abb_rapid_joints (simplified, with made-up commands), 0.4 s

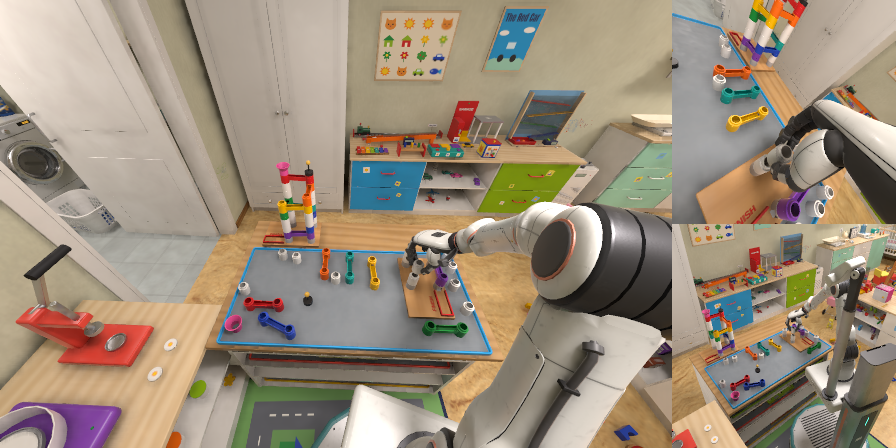R joints 6 21 113 46 40 -108, 618 62 943, 0 0 -100, 68 73 0, 29, tips 21 42 176, 33 93 178, 9 93 177, -14 61 80, -31 60 72. Torso joints 557. Base. Camera 21 183 1633, 70 24 -68, 32 -95 0
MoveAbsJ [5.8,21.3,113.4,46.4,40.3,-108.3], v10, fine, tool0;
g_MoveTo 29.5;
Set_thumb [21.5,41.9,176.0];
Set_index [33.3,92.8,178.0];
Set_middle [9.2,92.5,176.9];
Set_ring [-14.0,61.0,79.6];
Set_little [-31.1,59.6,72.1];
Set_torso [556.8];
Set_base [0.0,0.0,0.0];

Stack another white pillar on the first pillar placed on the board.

MoveAbsJ [5.8,21.7,113.8,48.0,39.6,-109.7], v20, fine, tool0;
g_MoveTo 14.8;
Set_thumb [22.6,50.9,173.6];
Set_index [32.4,87.2,176.8];
Set_middle [9.1,88.7,176.1];
Set_ring [-14.1,61.4,79.4];
Set_little [-30.6,59.6,72.0];
Set_base [-0.1,0.0,0.0];
